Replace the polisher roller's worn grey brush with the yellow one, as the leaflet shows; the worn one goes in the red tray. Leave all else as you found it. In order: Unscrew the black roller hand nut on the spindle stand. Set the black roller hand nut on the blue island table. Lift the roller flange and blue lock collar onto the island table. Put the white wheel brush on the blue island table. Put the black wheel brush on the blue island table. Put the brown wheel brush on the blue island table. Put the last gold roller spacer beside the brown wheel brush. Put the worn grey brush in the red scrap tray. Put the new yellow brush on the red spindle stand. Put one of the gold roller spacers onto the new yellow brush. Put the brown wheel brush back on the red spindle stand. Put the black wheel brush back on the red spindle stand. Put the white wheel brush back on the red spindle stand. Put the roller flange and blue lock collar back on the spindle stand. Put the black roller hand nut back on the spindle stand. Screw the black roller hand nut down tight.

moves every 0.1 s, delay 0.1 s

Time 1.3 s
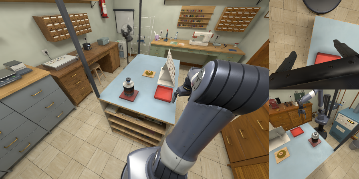C544 R581627352501600500401501488110e545532285 E494543

hold
E507509
E523529
E537548
E540551
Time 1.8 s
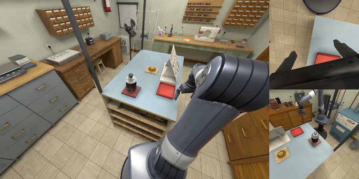C549 R590625346501600500400501496110e549530282 E498549

E528536
hold
hold
hold
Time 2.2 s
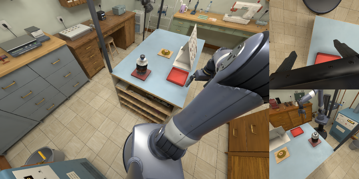C556 R601622339501600500400501505110e554528279 E504556

hold
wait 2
R497503486500511500500
R495507472500523500500
R493510461500532500500
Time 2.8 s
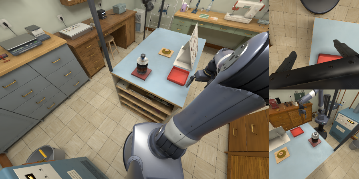C557 R600623334501600500401501517110e553527277 E504556

R492512456500536500500
R491512453500538500500
R491512453500539500500
R491512453499539501500
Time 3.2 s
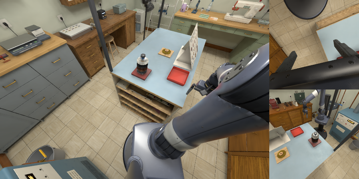C557 R597629312501600501431500572110e545524265 E504556

R491512453499538501500
R492512454499538500500
R492512455499538500500
R493511460499534500500
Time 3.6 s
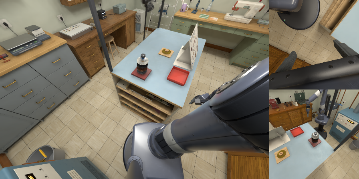C557 R593635292500600500483500599110e537524258 E504556

R494508469499526500500
R497504482499514500500
hold
R500500500500500500500
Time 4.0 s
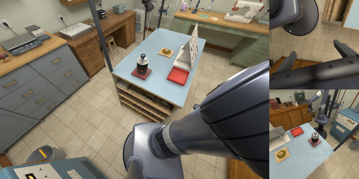C557 R591637283500600500508500600110e534524256 E504556

hold
hold
R501500500
B501503499
B502509497
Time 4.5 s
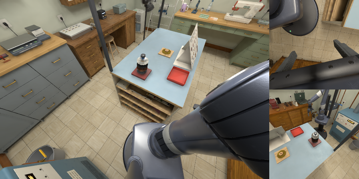C556 R591637283500600500507500600110e533524256 E504556

B504516495
B505522494
B507528492
B508533490
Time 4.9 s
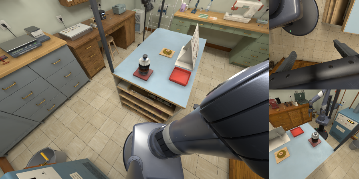C557 R591637283500600500507500600110e535524256 E504556

B510539488
B511544486
B512549485
B514553484
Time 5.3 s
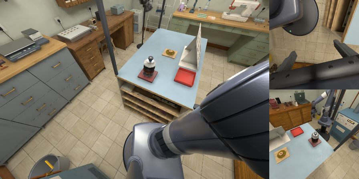C557 R591637283500600500507500600110e536524256 E504556

B515557483
B516561482
B516563481
B517565480
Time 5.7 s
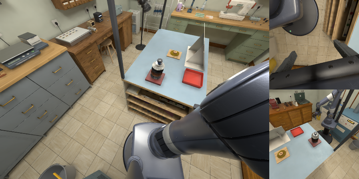C557 R591637283500600500507500600110e537524255 E504556

B517568479
B518569479
B518570479
B518569479
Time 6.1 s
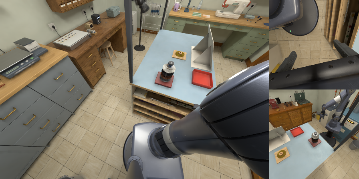C557 R591637283500600500507500600110e534524256 E504556

B518569479
B517567480
B517566480
B517563480
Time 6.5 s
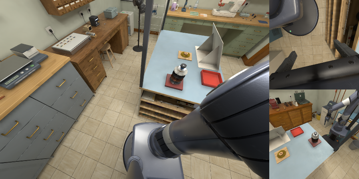C557 R591637283500600500507500600110e534524256 E504556

B516561481
B515558483
B513553484
B512549485
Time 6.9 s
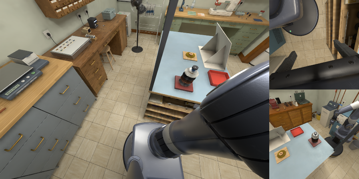C557 R591637283500600500507500600110e534524256 E504556

B511545486
B510539488
B509534490
B507528492
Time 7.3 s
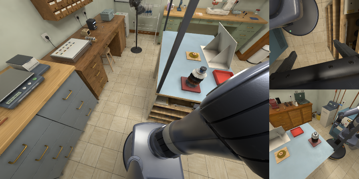C557 R591637283500600500507500600110e536524256 E504556

B505522493
B504516495
B503510497
hold
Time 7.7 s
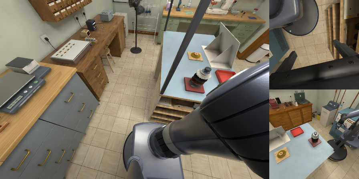C557 R591637283500600500507500600110e534524256 E504556

B500503496
B501507490
B503512484
B505517478
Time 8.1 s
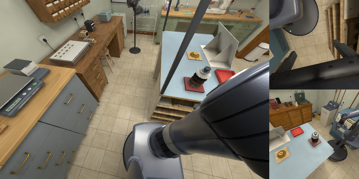C556 R591637283500600500507500600110e533524256 E504556

B506521472
B506525466
B508529460
B509533455
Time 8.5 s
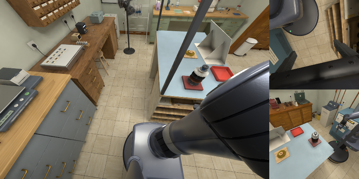C556 R591637283500600500507500600110e533524257 E504556

B510537450
B511541445
B513545440
B514547436
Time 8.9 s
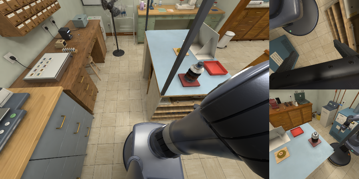C556 R591637283500600500507500600110e534524257 E504556

B515550431
B516553428
B517555425
B518557422
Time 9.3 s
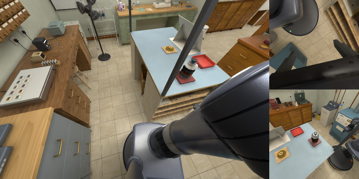C556 R591637283500600500507500600110e534524257 E504556

B518559419
B518560418
B519560418
B520561416
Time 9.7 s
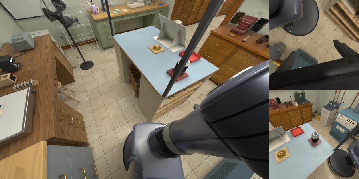C556 R591637283500600500507500600110e533524257 E504556

B519561417
B518561417
B518560418
B519559418
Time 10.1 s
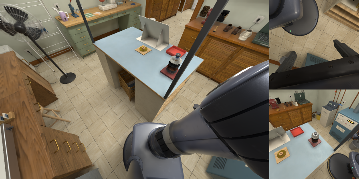C556 R591637283500600500507500600110e537524256 E504556

B519558420
B518558422
B516555425
B515552428
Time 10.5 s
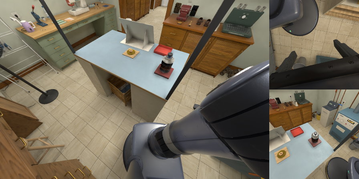C557 R591637283500600500507500600110e534524256 E504556

B515550432
B515548435
B513545439
B512542443
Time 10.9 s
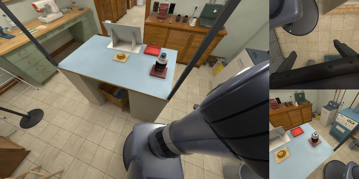C557 R591637283500600500507500600110e536524255 E504556

B511538448
B510534453
B508530459
B506526465
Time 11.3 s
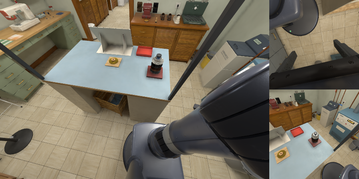C557 R591637283500600500507500600110e534524256 E504556

B505522471
B505517477
B504512483
B502508489
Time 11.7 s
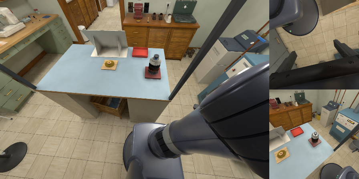C557 R591637283500600500507500600110e534524256 E504556

hold
hold
hold
hold
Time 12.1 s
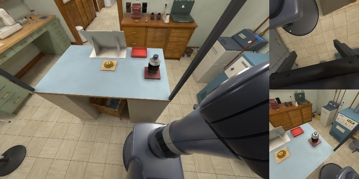C557 R591637283500600500507500600110e534524256 E504556

hold
B501503500
B504512500
B508526500
B511539500
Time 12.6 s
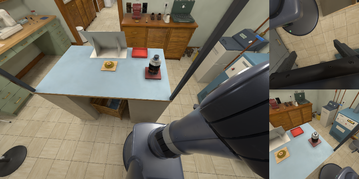C556 R591638283499600500507500600110e534524256 E504556

B514549500
B516553499
B516553499
B515549500
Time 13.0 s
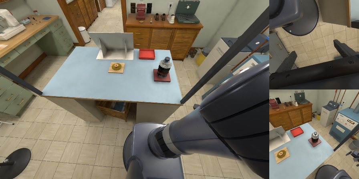C557 R591637283500600500507500600110e537524255 E504556

B512542500
B508530500
B505516500
hold
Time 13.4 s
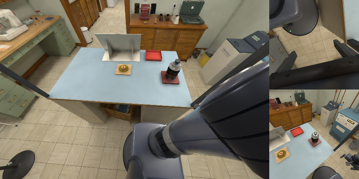C557 R592637283500600500507500600110e535524256 E504556

hold
hold
hold
hold
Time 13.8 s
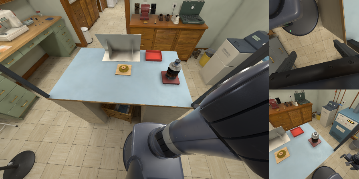C557 R591637283500600500507500600110e534524256 E504556

hold
R495491510500503500460
R489482521500506500460
R484475530500508500462
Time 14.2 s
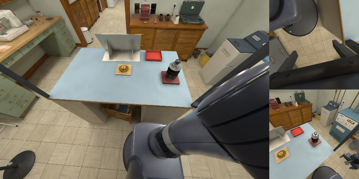C557 R590635286500600500511500599099e532524255 E504556

R482472536500510500500
R483471541500512501500
R485472544500513501500
R488474546500513501500
